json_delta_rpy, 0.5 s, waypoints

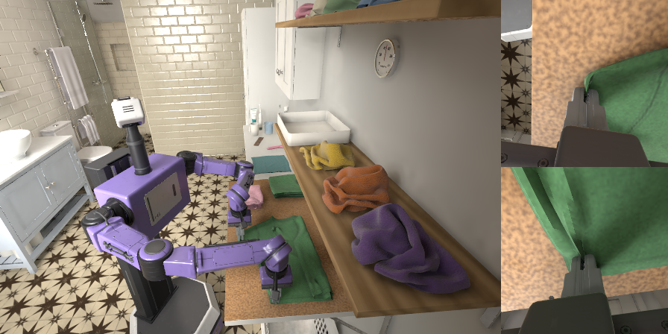R 656 -149 875, 0 0 -100, 90 44 0, 3. L 433 68 874, 0 0 -100, 90 43 0, 4. Base. Camera 808 -669 1647, -35 81 -47, 93 38 -3

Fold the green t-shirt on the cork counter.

{"right": {"position": {"x": 0.7, "y": -0.4, "z": 6.8}, "rotation": {"roll": 0.2, "pitch": 0.5, "yaw": -0.5}, "grip": 0.05}, "left": {"position": {"x": 0.4, "y": -0.1, "z": -3.2}, "rotation": {"roll": 0.1, "pitch": 0.3, "yaw": 0.0}, "grip": 0.06}, "base": {"forward": -0.1, "left": 0.0, "turn_left": 0.0}}
